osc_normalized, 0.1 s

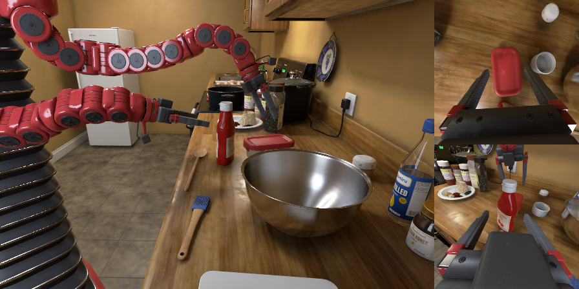R 486 474 159, 28 92 -29, 96 -29 0, 80. L 583 702 155, 35 29 -89, 86 -48 18, 80. Camera 1067 -11 374, -67 65 -37, 70 72 0

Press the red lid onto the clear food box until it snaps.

[0.000, 0.000, 0.000, 0.000, 0.000, 0.000, -1.00, -0.015, 0.008, 0.020, 0.000, 0.000, 0.000, -1.00]
